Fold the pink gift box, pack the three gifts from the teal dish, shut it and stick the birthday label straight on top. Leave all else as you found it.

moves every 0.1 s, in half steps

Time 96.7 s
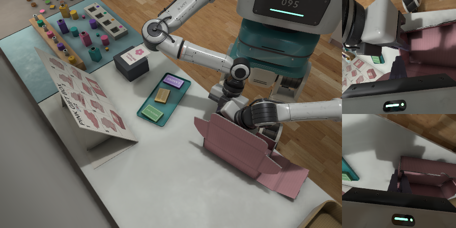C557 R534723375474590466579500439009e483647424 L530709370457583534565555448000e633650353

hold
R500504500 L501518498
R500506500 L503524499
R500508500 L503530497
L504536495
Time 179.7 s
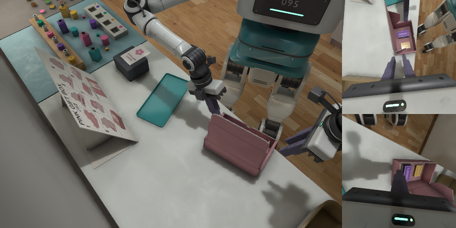C557 R537711380534590472571456445000e466645457 L572664329476595521562498579025e653619349

L445466529479500493500
L422488540472498488500e440460512
L412498545467498486500e423456519
L412498543468498488500
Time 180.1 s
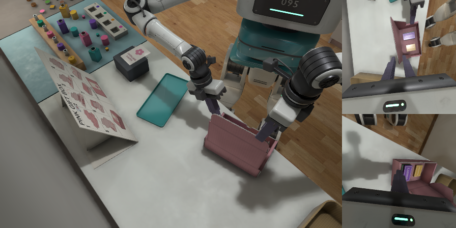C557 R537711380534590472571456445000e466645457 L555661338485599500561509578025e640610351

L426498535473498492500
L444500525479498494500
L470500513489500496500
hold
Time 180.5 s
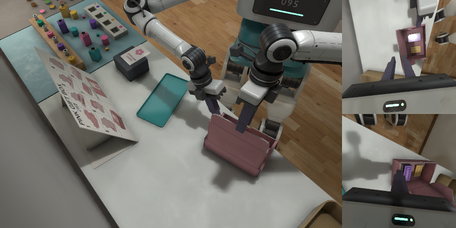C557 R537711380535590472571456445000e466645457 L545660343490599486561517577025e626606356

hold
hold
hold
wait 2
L499504497
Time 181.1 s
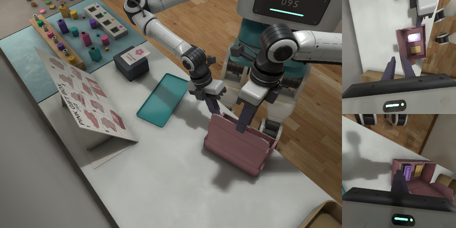C557 R537711380534590472571456445000e466645457 L545660342489599487561517577025e626606356

hold
hold
hold
R499518504 L498506499499498502500
R497514503 L500510500497496503500
